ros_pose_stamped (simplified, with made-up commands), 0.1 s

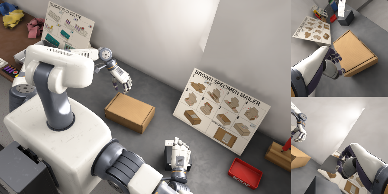R 419 -234 174, 77 44 -47, 41 22 88, 0, tips 18 38 106, 19 50 108, 6 45 63, -10 43 56, -22 42 51. L 560 193 132, 0 0 -100, -13 99 0, 31, tips 15 -24 124, 21 -70 125, 4 -70 125, -12 -71 121, -27 -73 109. Base. Camera -204 -427 1134, 59 35 -73, 57 -82 6
right_pose: {position: {x: 0.4191, y: -0.2338, z: 0.1738}, orientation: {x: 0.437, y: 0.737, z: 0.448, w: 0.257}}
right_gripper: {position: 0.0000}
right_thumb: {thumb_x: 0.0175, thumb_y: 0.0384, thumb_z: 0.1061}
right_index: {index_x: 0.0194, index_y: 0.0500, index_z: 0.1076}
right_middle: {middle_x: 0.0064, middle_y: 0.0445, middle_z: 0.0629}
right_ring: {ring_x: -0.0098, ring_y: 0.0430, ring_z: 0.0556}
right_little: {little_x: -0.0219, little_y: 0.0422, little_z: 0.0509}
left_pose: {position: {x: 0.5602, y: 0.1925, z: 0.1316}, orientation: {x: 0.063, y: -0.998, z: -0.001, w: 0.001}}
left_gripper: {position: 0.0314}
left_thumb: {thumb_x: 0.0154, thumb_y: -0.0238, thumb_z: 0.1239}
left_index: {index_x: 0.0211, index_y: -0.0703, index_z: 0.1253}
left_middle: {middle_x: 0.0044, middle_y: -0.0701, middle_z: 0.1252}
left_ring: {ring_x: -0.0122, ring_y: -0.0708, ring_z: 0.1214}
left_little: {little_x: -0.0271, little_y: -0.0731, little_z: 0.1092}
base: {forward: 0.0000, left: 0.0000, turn_left: 0.000}

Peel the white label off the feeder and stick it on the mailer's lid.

right_pose: {position: {x: 0.4398, y: -0.1794, z: 0.1739}, orientation: {x: 0.470, y: 0.716, z: 0.442, w: 0.267}}
right_thumb: {thumb_x: 0.0193, thumb_y: 0.0444, thumb_z: 0.1036}
right_index: {index_x: 0.0209, index_y: 0.0450, index_z: 0.1042}
right_ring: {ring_x: -0.0100, ring_y: 0.0423, ring_z: 0.0559}
right_little: {little_x: -0.0215, little_y: 0.0422, little_z: 0.0510}
left_pose: {position: {x: 0.5608, y: 0.1923, z: 0.1311}, orientation: {x: 0.064, y: -0.998, z: -0.001, w: 0.001}}
left_gripper: {position: 0.0315}
left_thumb: {thumb_x: 0.0155, thumb_y: -0.0237, thumb_z: 0.1239}
left_index: {index_x: 0.0212, index_y: -0.0707, index_z: 0.1254}
left_middle: {middle_x: 0.0043, middle_y: -0.0701, middle_z: 0.1256}
left_ring: {ring_x: -0.0122, ring_y: -0.0714, ring_z: 0.1214}
left_little: {little_x: -0.0271, little_y: -0.0729, little_z: 0.1092}
base: {forward: 0.0000, left: -0.0001, turn_left: 0.000}
